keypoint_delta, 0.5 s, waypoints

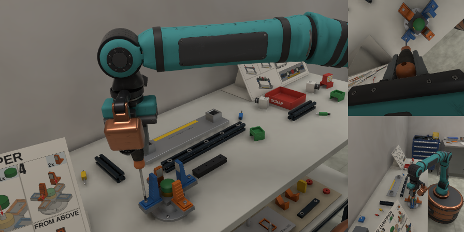R -121 397 606, -1 100 0, 100 1 -1, 31. Camera 620, -4 47 88, 100 9 0

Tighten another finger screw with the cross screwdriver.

R499508501516500477485500521
